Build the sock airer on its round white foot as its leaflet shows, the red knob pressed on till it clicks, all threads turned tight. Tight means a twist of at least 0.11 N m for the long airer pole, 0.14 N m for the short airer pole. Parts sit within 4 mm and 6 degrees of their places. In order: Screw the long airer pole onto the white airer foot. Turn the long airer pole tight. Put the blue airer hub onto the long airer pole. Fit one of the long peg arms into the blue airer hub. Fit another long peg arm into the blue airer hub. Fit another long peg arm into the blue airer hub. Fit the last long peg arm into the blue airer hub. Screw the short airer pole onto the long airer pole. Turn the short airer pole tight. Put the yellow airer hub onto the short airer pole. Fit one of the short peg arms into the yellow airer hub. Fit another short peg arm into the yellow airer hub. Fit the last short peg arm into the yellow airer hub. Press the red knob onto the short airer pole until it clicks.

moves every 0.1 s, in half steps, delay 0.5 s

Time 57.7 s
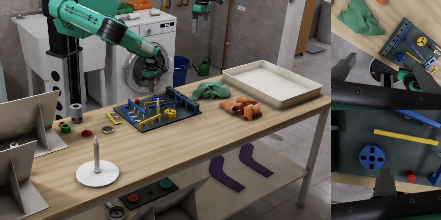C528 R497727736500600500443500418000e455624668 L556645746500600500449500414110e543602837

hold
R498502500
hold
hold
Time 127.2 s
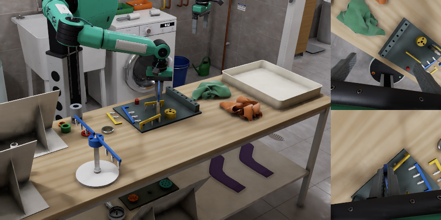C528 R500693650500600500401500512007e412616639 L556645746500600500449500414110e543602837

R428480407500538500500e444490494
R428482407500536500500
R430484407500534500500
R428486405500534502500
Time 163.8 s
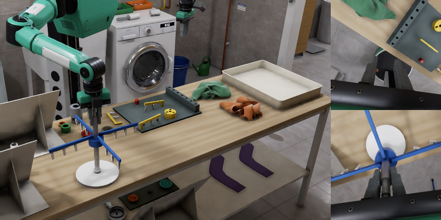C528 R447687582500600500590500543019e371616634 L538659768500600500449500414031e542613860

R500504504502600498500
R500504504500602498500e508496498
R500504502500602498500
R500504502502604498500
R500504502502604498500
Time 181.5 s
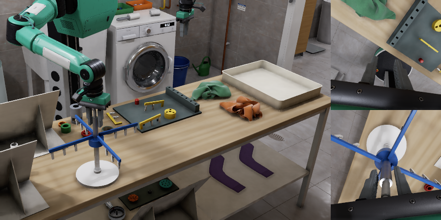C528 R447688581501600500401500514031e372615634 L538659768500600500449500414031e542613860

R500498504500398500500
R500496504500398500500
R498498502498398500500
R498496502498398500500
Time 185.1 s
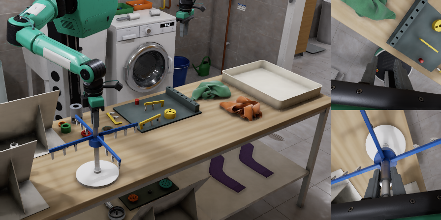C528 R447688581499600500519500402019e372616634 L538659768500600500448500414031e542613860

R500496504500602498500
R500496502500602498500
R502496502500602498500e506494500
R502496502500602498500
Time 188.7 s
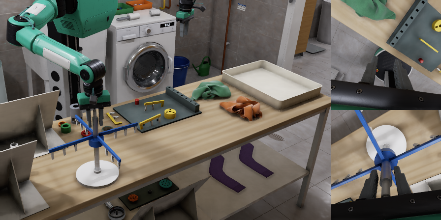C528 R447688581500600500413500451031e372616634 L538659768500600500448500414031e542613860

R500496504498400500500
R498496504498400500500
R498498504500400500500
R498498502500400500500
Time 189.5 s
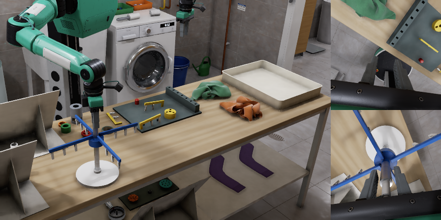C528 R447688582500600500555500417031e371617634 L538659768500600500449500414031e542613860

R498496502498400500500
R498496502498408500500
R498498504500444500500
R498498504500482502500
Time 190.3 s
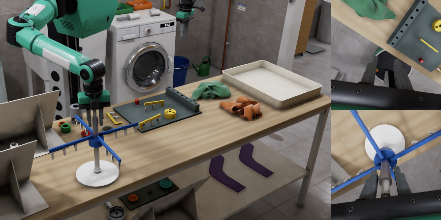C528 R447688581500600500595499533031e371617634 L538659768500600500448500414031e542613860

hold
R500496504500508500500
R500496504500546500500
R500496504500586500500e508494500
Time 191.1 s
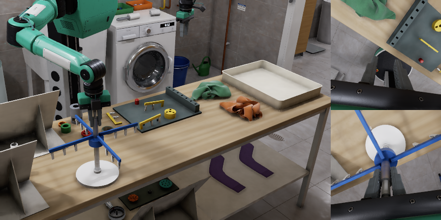C528 R447688581500600500600500509019e371617634 L538659768500600500448500414031e542613860

R500496504500606498500
R500496504500606498500e508494498
R500496504502606498500
R500496504500606498500
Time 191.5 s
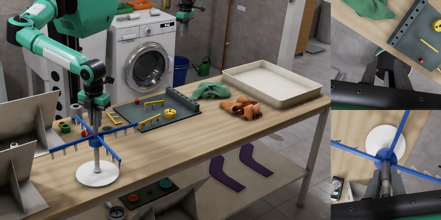C528 R447689581500600500575500434019e371616634 L538659768500600500448500414031e542613860

R500496504500606498500
R500496502500606498500
R500496504500606498500
R500496504500606498500
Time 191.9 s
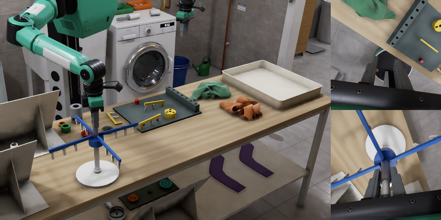C528 R447689581500600500503500400019e372616634 L538659768500600500449500414031e542613860

R500496502500606498500e506494500
R500496502500606498500
R500496504500606498500
R500496504500606498500
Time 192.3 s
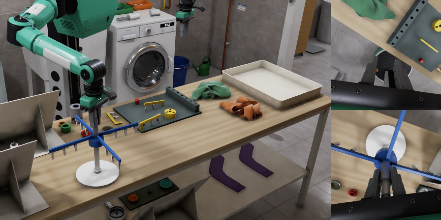C528 R447689581499600500436500423019e372616634 L538659768500600500449500414031e542613860

R500496502500606498500
R500496502500606498500
R500496504500606498500e508496498
R500496504500602498500
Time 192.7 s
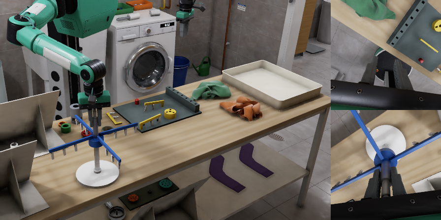C528 R447689581499600500400499494019e372615634 L538659768500600500448500414031e542613860

R500496504500584498500
R500496502500564498500
R500496502500552498500
R500496504500546498500
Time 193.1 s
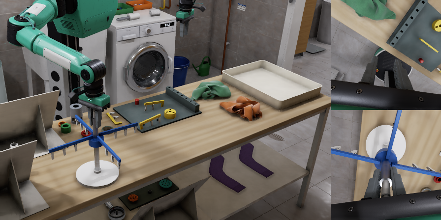C528 R447689581499600500427499569019e372615634 L538659768500600500448500414031e542613860

R500496504500542498500
R500496502500536498500
R500496502500522498500
hold
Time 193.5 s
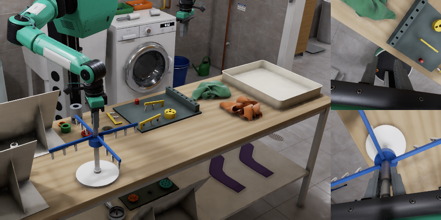C528 R447689581499600500477499597019e372615634 L538659768500600500449500414031e542613860

hold
R500496504500502500517
hold
hold
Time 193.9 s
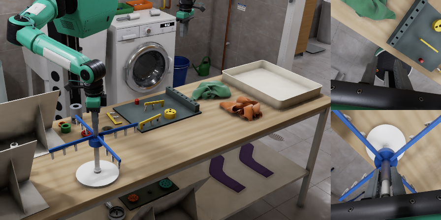C528 R447689581500600501498499600019e372615634 L538659768500600500448500414031e542613860

hold
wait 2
R498496502
R498484502
R498468504
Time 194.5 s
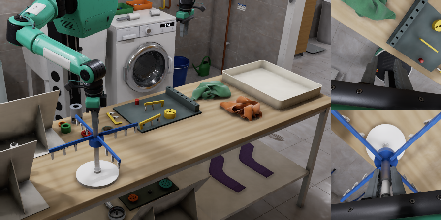C528 R447689581500600501498499600035e372615634 L538659768500600500448500414031e542613860

R498446504
R500428508498498500500e502474500
R513420527498492500500
R526428551500484500500
R543464576500476502500
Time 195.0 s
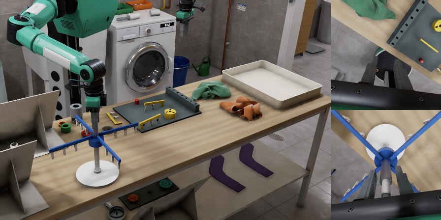C528 R447685581500600501498499600036e371615634 L538659768500600500449500414031e542613860

R558500598500470502500
R562520604500466500500
R562526602500464500540e534500499
R560530602500460500500
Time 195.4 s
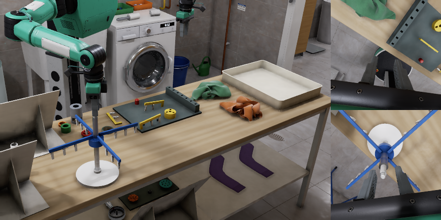C528 R450670587501600500492500600036e369609635 L538659768500600500449500414031e542613860

R560532602502458500500
R558536602502456500500
R558538600500454500500
R558538598500452500500e570506505
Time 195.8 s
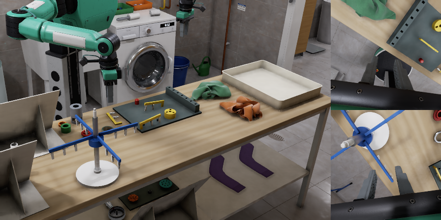C528 R464673608500600499467500594037e374609634 L538659768500600500449500414031e542613860

R558540598500452498500
R558540598500452498500
R558542598500452500500
R558542598500452500500
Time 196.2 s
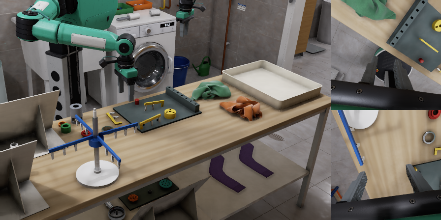C528 R476680627500600500441500581076e385612634 L538659768500600500448500414031e542613860

R556546596500452500500
R556548594500454500500e587524531
R556548594500456498500e590524536
R554550594500458498500e586528541
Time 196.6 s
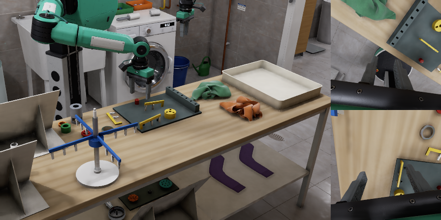C528 R489690649500600500415500553076e401615636 L538659768500600500449500414031e542613860

R554552592500460500500
R554558590500462500500
R551560586500466498500
R541558570500474498500
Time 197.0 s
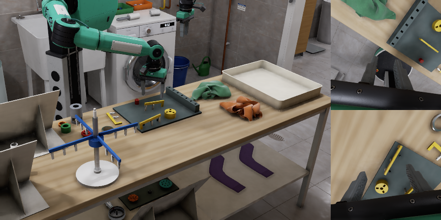C528 R503701670499600500402500519076e420620643 L538659768500600500449500414031e542613860

R530552553500480498500
R517542531500488498500
R507532514500492500500
R500518504
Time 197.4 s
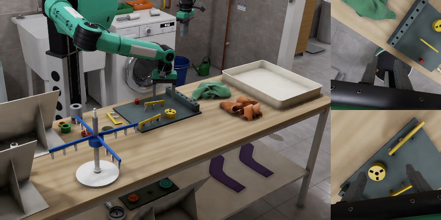C528 R515714690499600500401499489076e438628654 L538659768500600500449500414031e542613860

hold
hold
R498496500
hold
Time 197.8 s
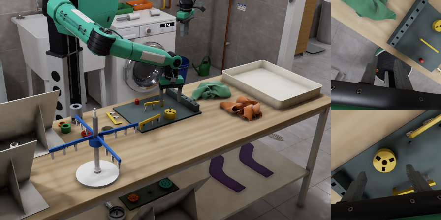C528 R522725701500600500403499474076e445634661 L539659768500600500448500414031e542613860

hold
R496498498
R496498496
hold
hold
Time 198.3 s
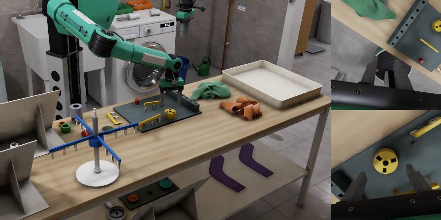C528 R522726701500600500403500474076e445635661 L538659768500600500449499414031e542613860

hold
R498516500
R500534500
R500548500
R498554500
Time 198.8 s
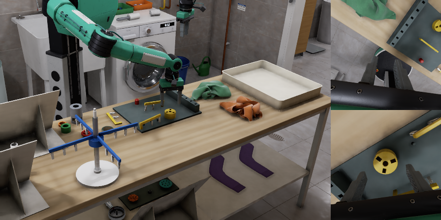C528 R521726700500600500403500474076e445635661 L538659768500600500449500414031e542613860

R496548500
R498536500
R498522500
R498512500
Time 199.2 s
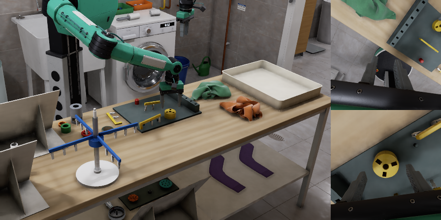C528 R522735700499600500403499474076e446639663 L539659768500600500449500414031e542613860

hold
hold
R498498500500500498460
R498498500500500500460
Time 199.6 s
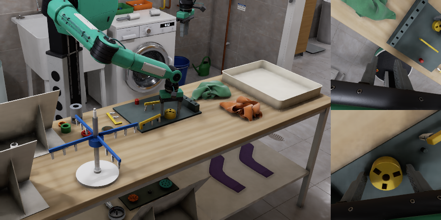C528 R522742700499600500403499474076e446644665 L538659768500600500448500414031e542613860

R496498500500500500460
R498498500500500500490
R498496498500500500490
R498492500500500500490
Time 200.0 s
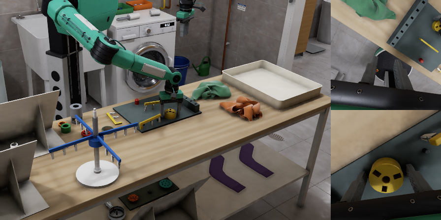C528 R522743700500600500403500474058e446645665 L538659768500600500448499414031e542613860

R498484500
R496470500e504480496
R496458500
R498450500
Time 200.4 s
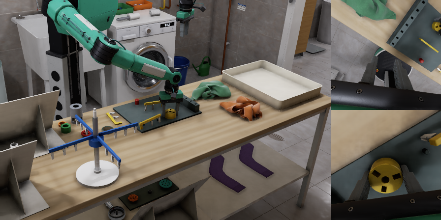C528 R522743700500600500403500474057e446645665 L539659768500600500449499414031e542613860

R496446502
R496456500
R498468498
R498484500
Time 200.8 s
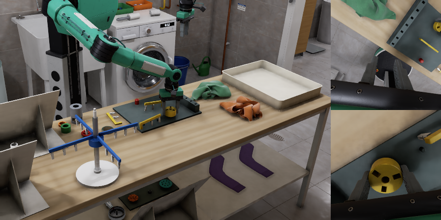C528 R522736700500600500403500474057e446640664 L538659768500600500449500414031e542613860

hold
R498498500
hold
R498494500
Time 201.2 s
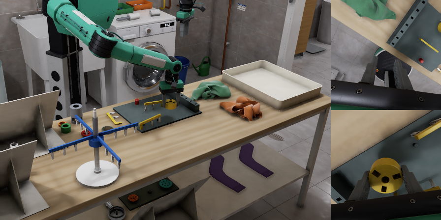C528 R522728700500600500403500474057e445635661 L538659768500600500449499414031e542613860

R494478494
R487460484
R475446465500498500500
R464436447
R455430432500498500500
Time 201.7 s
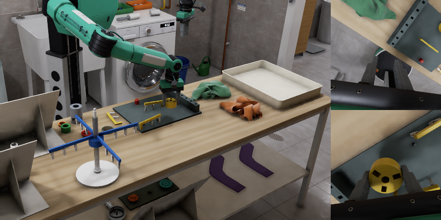C528 R522726700500600500403500474057e445635661 L539659768500600500449499414031e542613860

R449432420
R445434416500498500500
R445436416500496500500e428460459
R445438414500496502500e429460465
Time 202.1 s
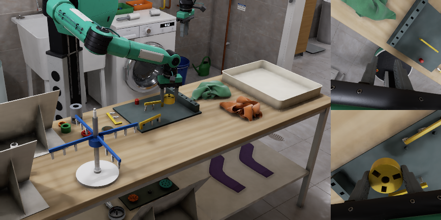C528 R516714691500600500404500473057e438628654 L539659768500600500448499414031e542613860

R442440412500496502500
R444442412500496500500
R442444412500496500500
R442444410500496500500
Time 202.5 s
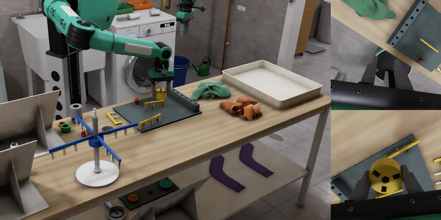C528 R506701674501600499404501471057e421619643 L538659768500600500449500414031e542613860

R442446410500496502500
R442446410498496502500e438482491
R442448412498496500500e446478494
R442448410500496500500
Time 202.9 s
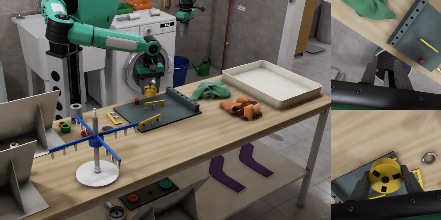C528 R493689654501600500405501468057e403613637 L538659768500600500448500414031e542613860

R442450410500496500500
R442452410
R440454410498498500500
R440454410498496500500
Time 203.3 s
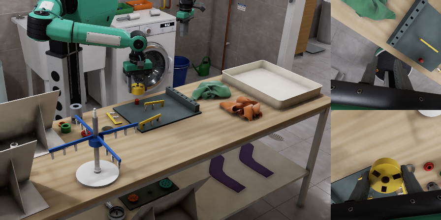C528 R480677634500600500406500465057e387609634 L538659768500600500449500414031e542613860

R440456408500496500500
R442460408e490488500
R442466408498498502500
R449478420
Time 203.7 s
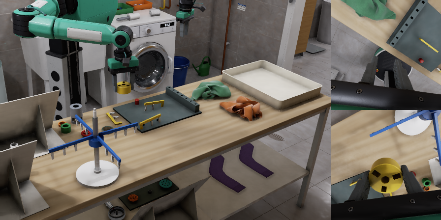C528 R466666611501600500408501462057e376607634 L538659768500600500448500414031e542613860

R457494436498498500500
R470508457
R483516479
R494510494
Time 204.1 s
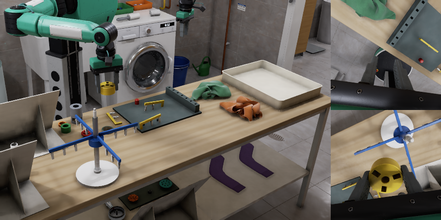C528 R453658590500600500408500460057e370606635 L538659768500600500449500414031e542613860

hold
hold
hold
hold
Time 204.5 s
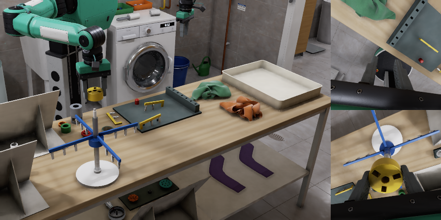C528 R447661581500600500409500459057e370607635 L538659768500600500449500414031e542613860

hold
R500496506
hold
hold
hold
